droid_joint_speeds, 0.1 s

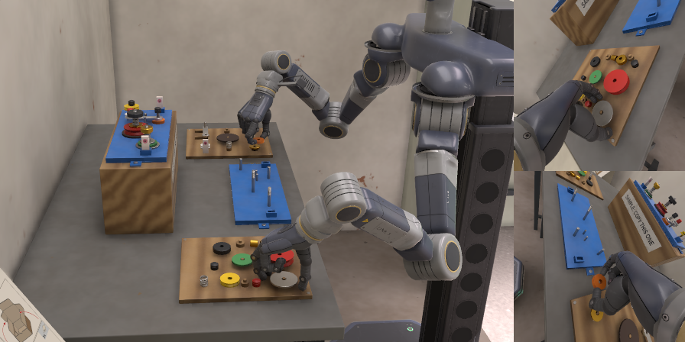R joints 61 46 -53 111 69 -98 -24, 429 -215 44, 0 0 -100, 62 79 0, 15, tips 18 26 106, 18 67 107, 6 45 62, -10 43 56, -22 42 51. L joints 71 45 -34 89 63 -103 -49, 434 427 15, 0 0 -100, -82 58 0, 63, tips 15 -8 124, 24 -86 125, 6 -87 125, -10 -40 66, -21 -39 59. Torso joints 490. Base. Camera 587 1461 693, -9 -91 -40, -100 9 2

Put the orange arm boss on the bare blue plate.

[-0.45, 0.17, -0.03, -0.09, 0.26, -0.02, -0.22, 1.00, 0.000, 0.000, 0.000, 0.000, 0.000, 0.000, 0.000, 0.000, 0.000, 0.000, 0.000, 0.000, 0.000, 0.000, 0.000, 0.00, 0.00, 0.00, 0.00, 0.00, 0.00, 0.00, 0.34, 0.000, 0.000, 0.000, 0.000, 0.000, 0.000, 0.000, 0.000, 0.000, 0.000, 0.000, 0.000, 0.000, 0.000, 0.000, 0.000, 0.000, 0.000, 0.00]
